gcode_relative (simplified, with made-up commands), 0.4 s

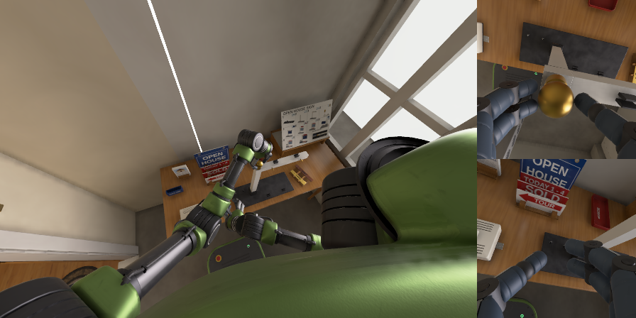R 318 -72 1034, 73 -14 -67, 18 -90 39, 20, tips 0 -19 146, 12 17 147, -12 18 147. L 446 -263 1126, -1 1 -100, 12 -99 -1, 38, tips 0 28 145, 12 -28 147, -12 -27 146. Base. Camera 97 -25 1822, 50 -18 -85, -34 -94 0

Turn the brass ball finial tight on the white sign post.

T1 G91 G1 X-0.3 Y0.0 Z0.1 A0.0 B0.0 C0.0 S20.1
T2 G91 G1 X-0.1 Y-0.5 Z0.2 A0.0 B0.3 C-9.2 S17.5
T2 M100 (thumb) 0.0 -4.7 -0.9
T2 M100 (index) 0.0 4.9 -0.9
T2 M100 (middle) 0.0 3.6 -0.6
